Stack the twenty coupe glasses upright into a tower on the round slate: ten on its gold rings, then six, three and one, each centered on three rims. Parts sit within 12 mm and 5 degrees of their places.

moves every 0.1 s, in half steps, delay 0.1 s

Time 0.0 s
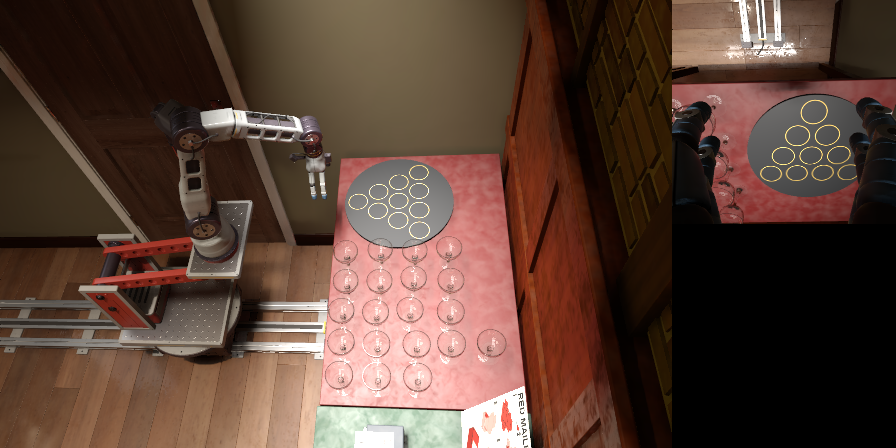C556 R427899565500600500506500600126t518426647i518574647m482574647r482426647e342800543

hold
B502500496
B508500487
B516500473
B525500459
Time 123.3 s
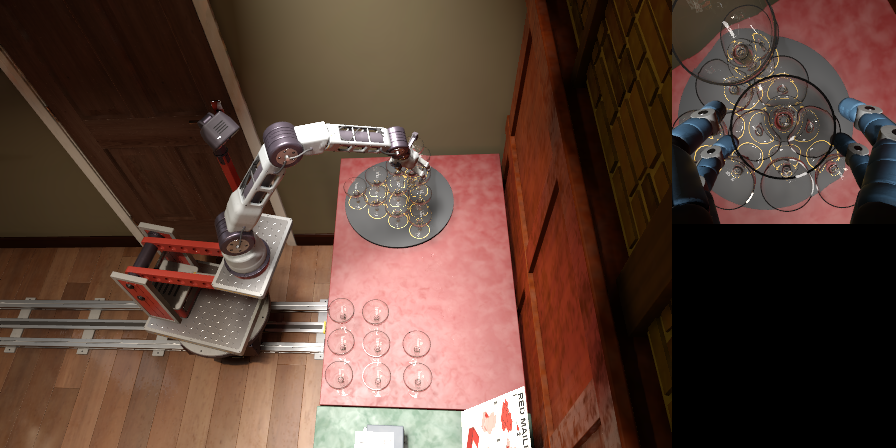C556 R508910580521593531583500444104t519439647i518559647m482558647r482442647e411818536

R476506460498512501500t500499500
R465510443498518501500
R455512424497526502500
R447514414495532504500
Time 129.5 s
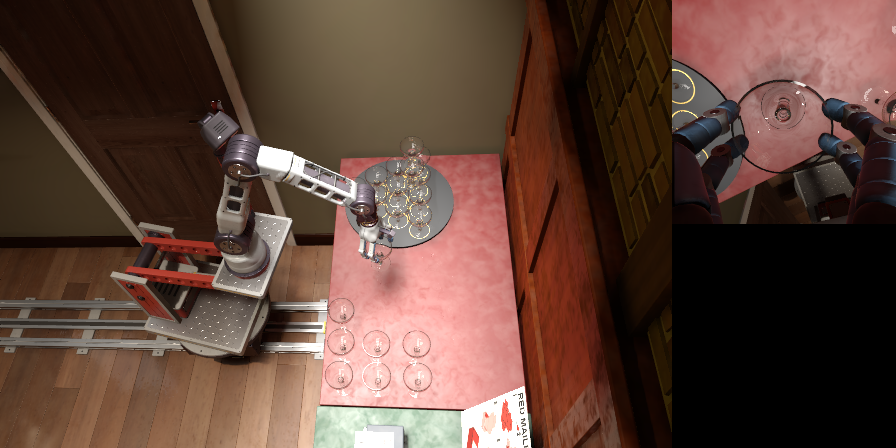C556 R475912501512599492447500415074t519453647i518542647m482542647r482456647e386804513

R514462611502480499500
R514462611502480499500
R516464610501480502500
R514464611501482502500
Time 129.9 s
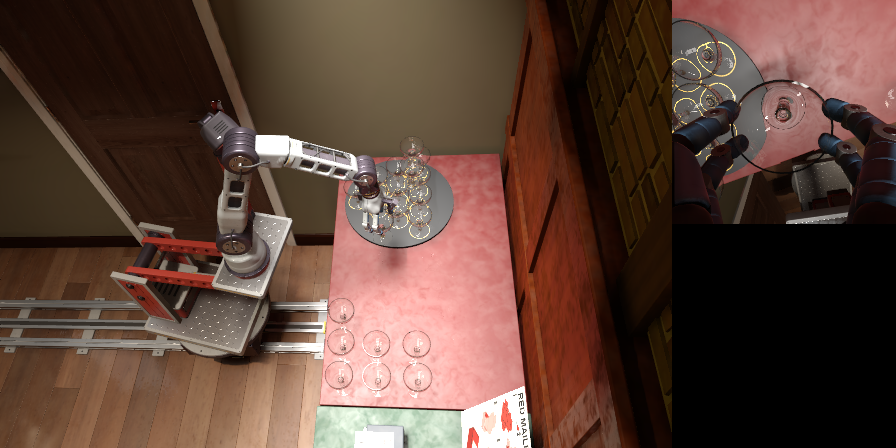C556 R478904523513599494459500409074t519453647i518542647m482542647r482456647e384803519

R514466611503482500500
R514470614502482499500
R515478616500482500500
R515486616500482500500
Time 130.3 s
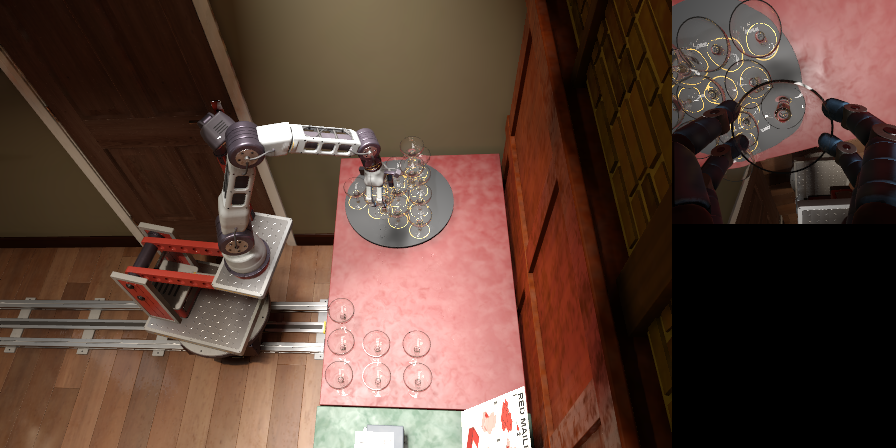C556 R481897546514599495471499404074t519453647i518542647m482542647r482456647e386804526

R515494616503482500500
R515500616503482500500
R516506617500484500500
R516508617500486500500
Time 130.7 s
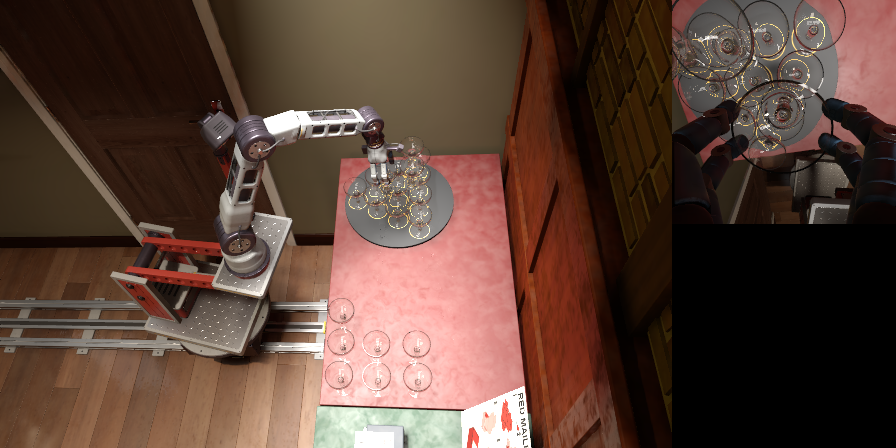C556 R484896570514599497483500401074t519453647i518542647m482542647r482456647e392807534

R515510616502486499500
R513518597503488500500
R508532568502492499500
R504538537500496500500
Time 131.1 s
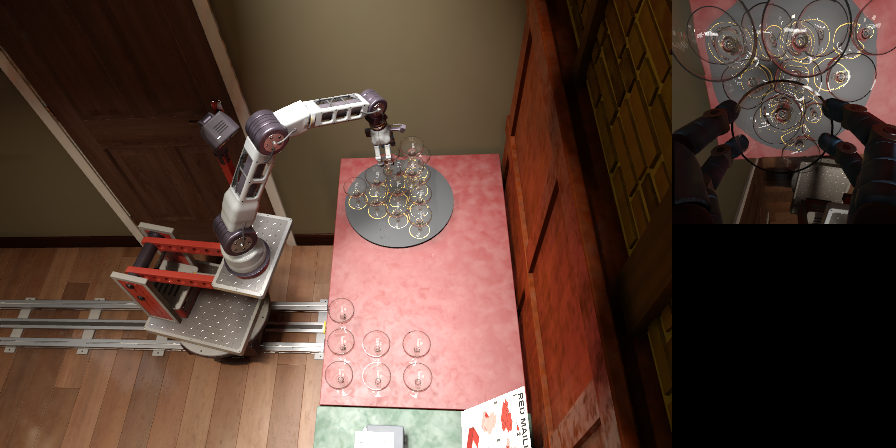C556 R487899591514599498492500400074t519453647i518542647m482542647r482456647e399813545

R501532517
R501520504
hold
hold
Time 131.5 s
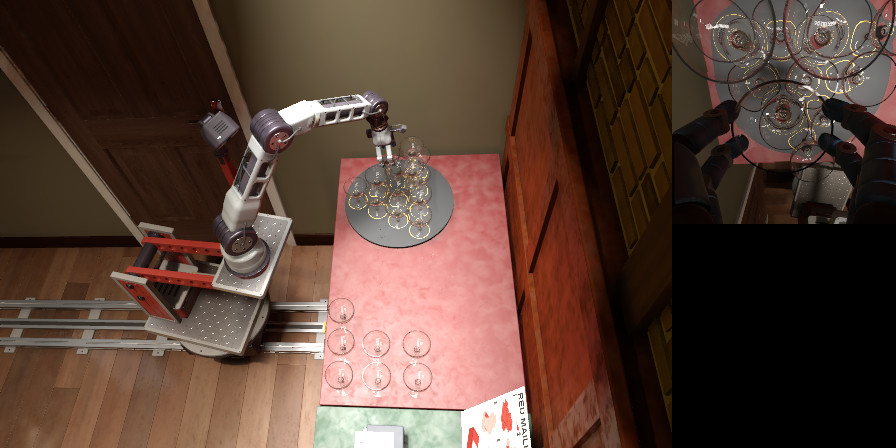C556 R487905594514599498493499400074t519453647i518542647m482542647r482456647e402816549

hold
R502510499
R504518499
R504520499
R503514500
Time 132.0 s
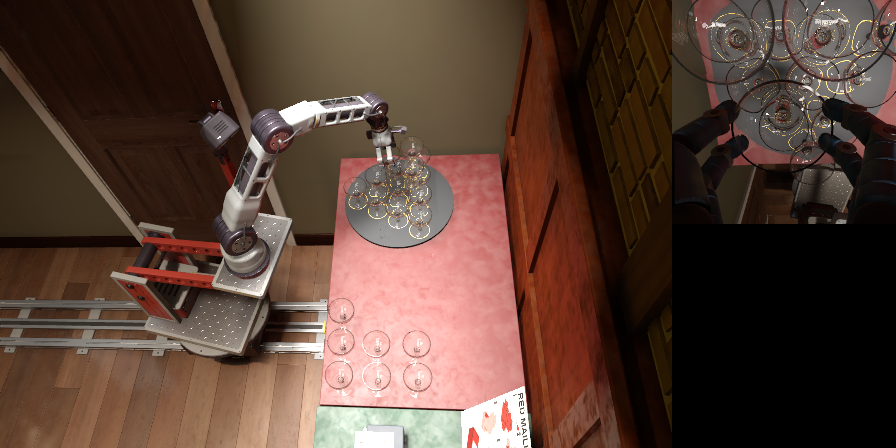C556 R488907594514599499493499400074t519453647i518542647m482542647r482456647e402816549

hold
hold
hold
R500502500t500505500i500492500m500492500r500509500
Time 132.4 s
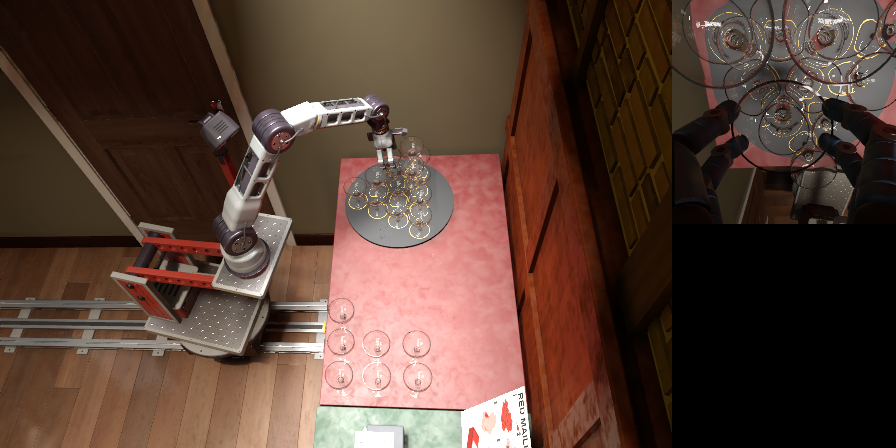C556 R488909594514599499493500400074t519453647i518542647m482542647r482456647e403817549

Rt500501500i500500501m500499500r500501500
Rt500499500i500501500m500501500r500499500
hold
Rt500499500i500500499m500501500r500499500
Rt500498500i500501500r500499500
Rt500495500i500505500m500505500r500494500
Rt500492500i500512500m500512500r500491500
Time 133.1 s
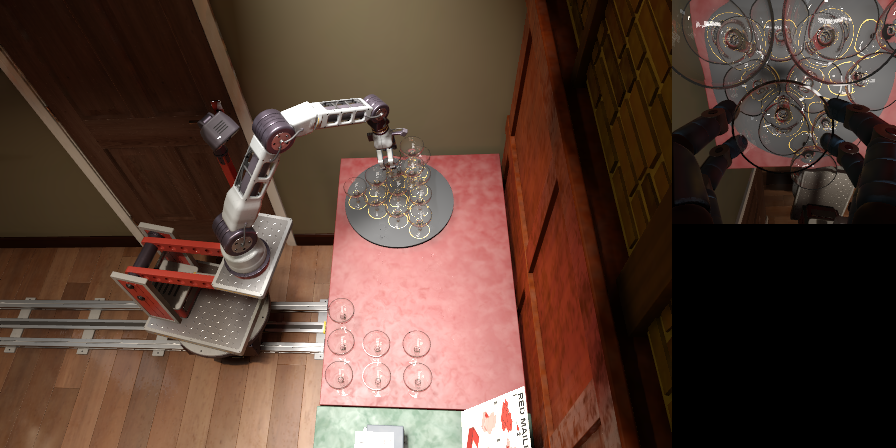C556 R488909594514599499493500400078t519451647i518545647m482545647r482454647e403817549

Rt499490500i500513500m500514500r500489500
R500498500t499490500i500513500m500513500r500489500
R500488500t499491500i500509500m500510500r500490500
R500474497502502499500t500496500
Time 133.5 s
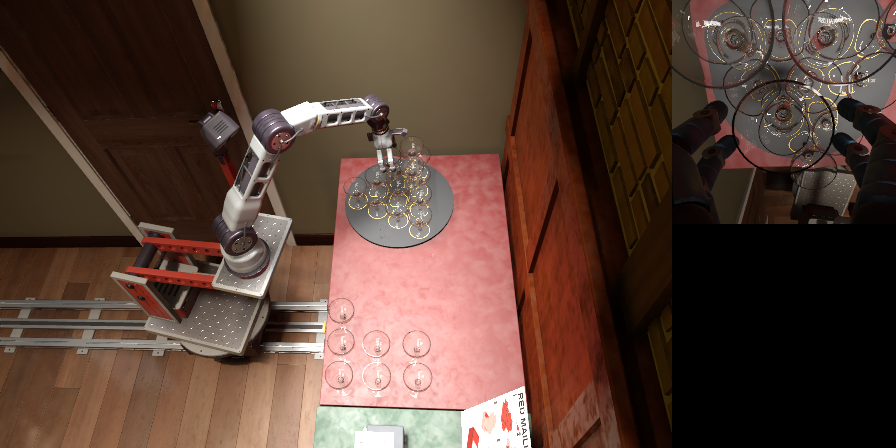C556 R488909594514599499493499400102t518440647i518558647m482558647r482443647e403817549

R498454491502504499500
R491444476500506500500
R480458442500510500500
R469484410498512501500
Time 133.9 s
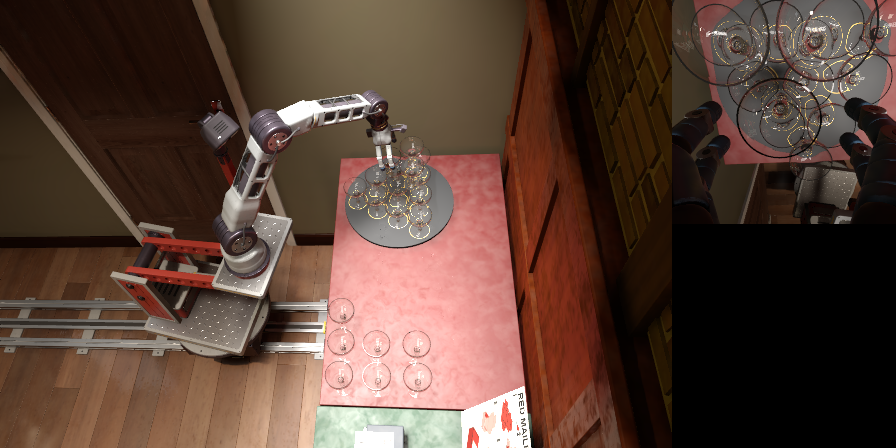C556 R487901592514599499491500400111t518436647i518563647m482564647r482437647e400814547

R463500392500514500500
R463506392500514500500
R461510390500516500500
R463516392498516501500
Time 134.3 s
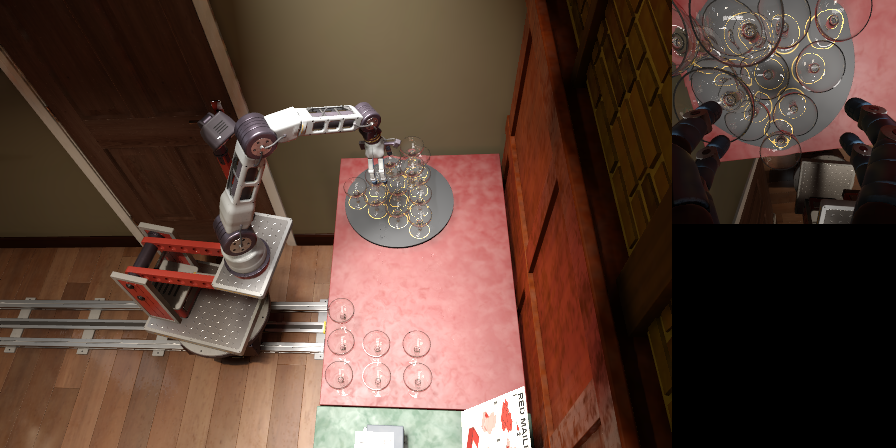C556 R481900573514599498481501402111t518436647i518563647m482564647r482437647e391807536

R463518392498516501500
R463520392498516501500
R463524392500518500500
R464526393500518500500
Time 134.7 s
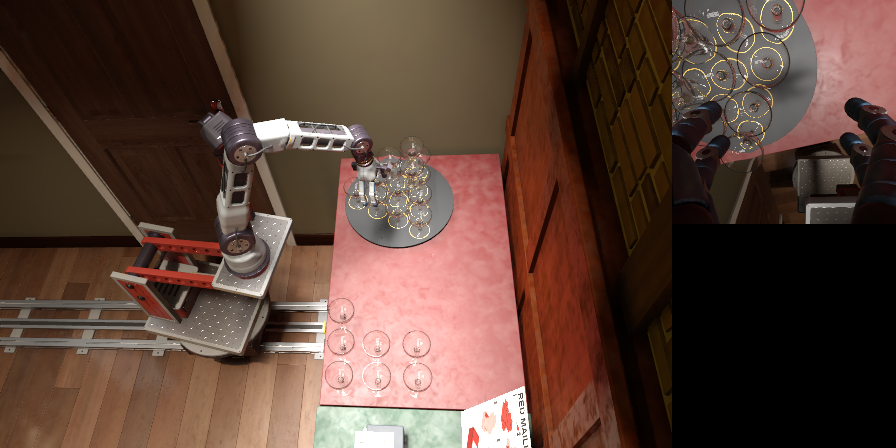C556 R473903551514599496471500404111t518436647i518563647m482564647r482437647e383803527

R464528393498518501500
R465530395498518501500
R465532395498518501500
R463530396498518501500
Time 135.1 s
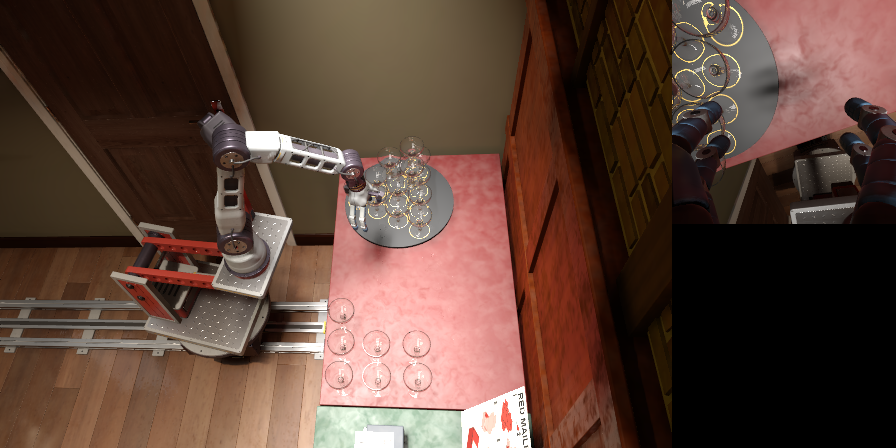C556 R466909529513599495459501409111t518436647i518563647m482564647r482437647e377801521

R462530395497518500500
R464530393499518498500
R464530393499518498500
R465530395498516501500
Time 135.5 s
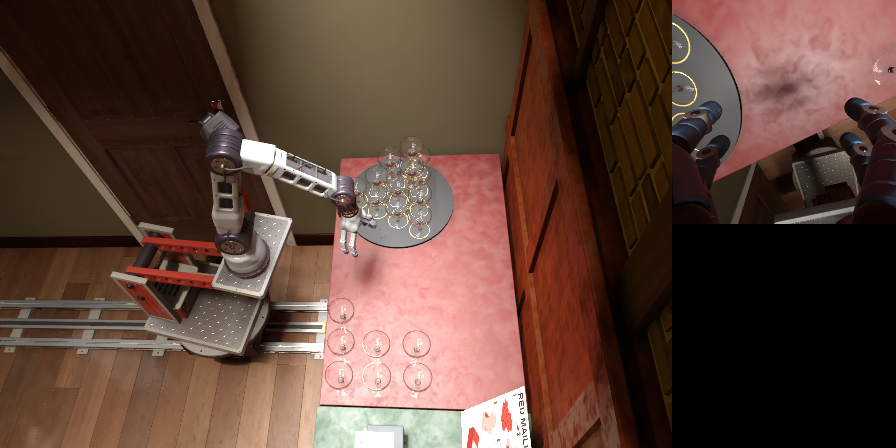C556 R458915508512599493448501415111t518436647i518563647m482564647r482437647e374800516

R463532396498516501500
R464532393498516501500
R464530393497516500500
R465532395498514501500
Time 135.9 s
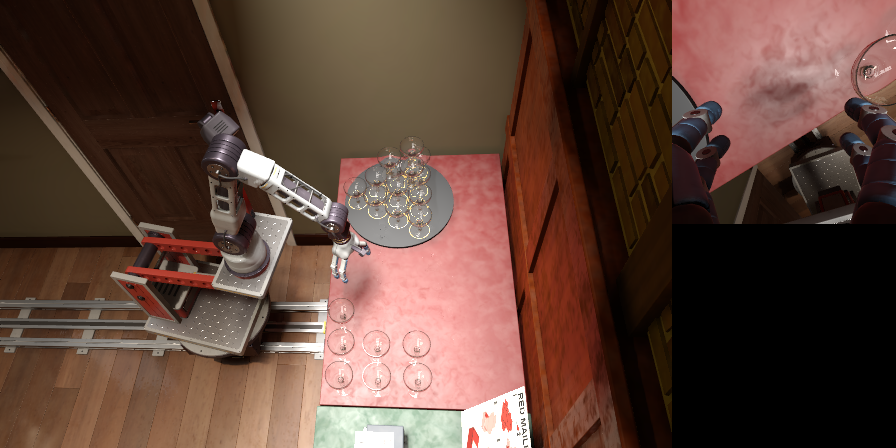C556 R451922486511599492438501421111t518436647i518563647m482564647r482437647e374800511

R465532398498514501500
R467530401498512501500
R470524414497510500500
R476520432499508498500
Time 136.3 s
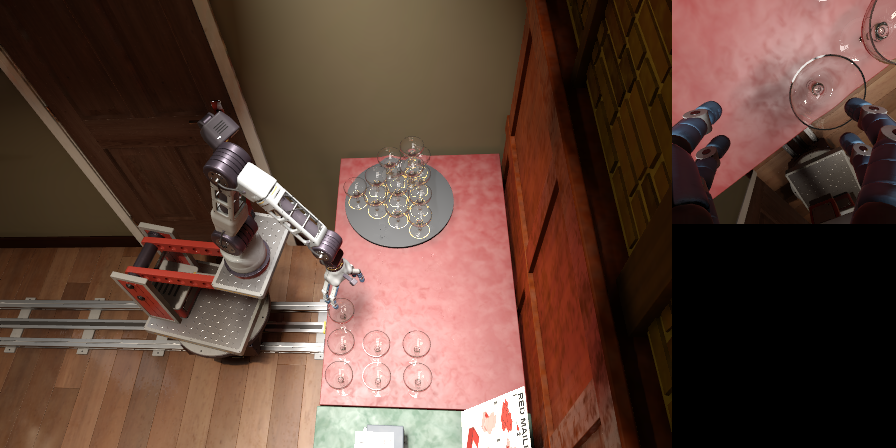C556 R444928466510599491431500428111t518436647i518563647m482564647r482437647e377801503

R484514454
R490508472498502501500
R496502488
hold
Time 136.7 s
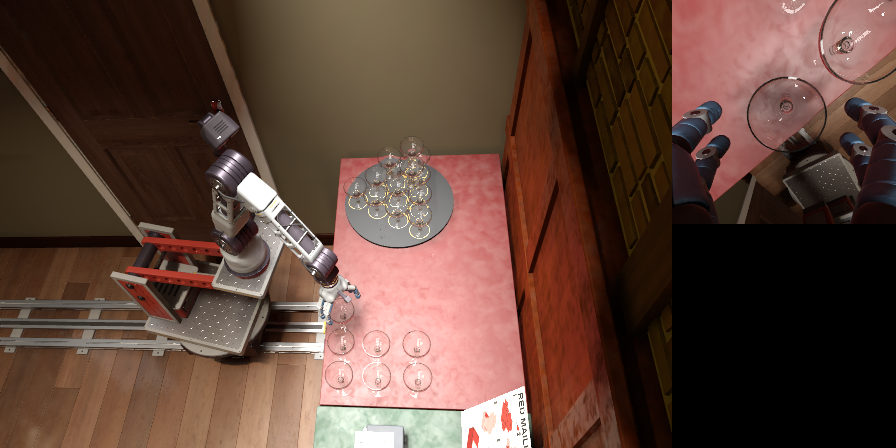C556 R440931455510599491428501430111t518436647i518563647m482564647r482437647e379803499

hold
R501514502t500503500i500499500m500499500r500501500
R498528501t500506500i500495500m500496500r500504500
R498536501t500509500i500492500m500492500r500508500
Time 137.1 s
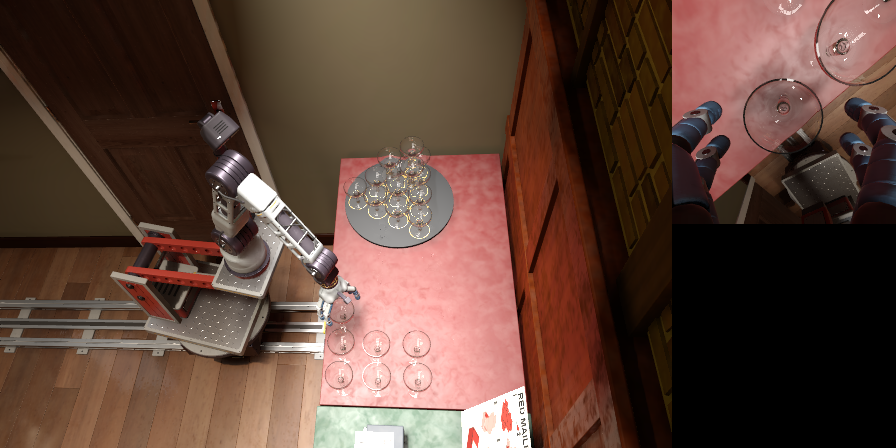C556 R440932455510599490428500430110t518436647i518563647m482564647r482437647e379803498

R498532501t500510500i500490500m500490500r500510500
R501528502t500508500i500489500m500490500r500511500
R500520500t500506500i500489500m500490500r500511500
R500510500t500504500i500489500m500489500r500511500
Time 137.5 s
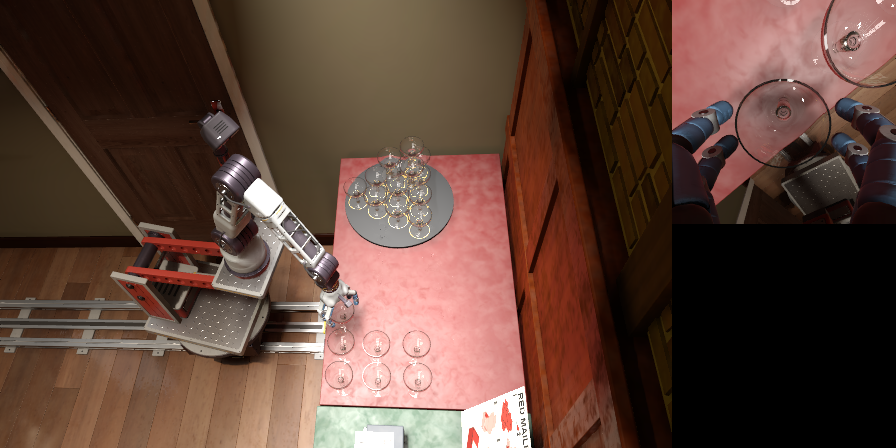C556 R440939455509599490428500430089t518448647i518553647m482554647r482447647e383805495

Rt500505500i500496500m500489500r500510500
Rt500506500i500496500m500496500r500504500
Rt500508500i500501500m500500499r500499500
Rt500498500i500496500m500496500r500504500
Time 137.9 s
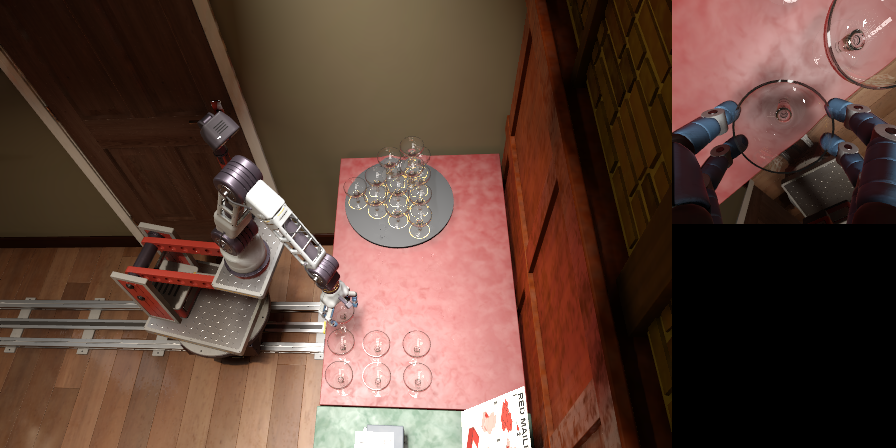C556 R440940455510599490428500430077t518453647i518546647m482544647r482455647e384805495

Rt500502500i500488499m500487499r500512499
Rt500506500i500480498m500480498r500518498
R500494500t500509500r500518498
R500482500m500484498r500519498
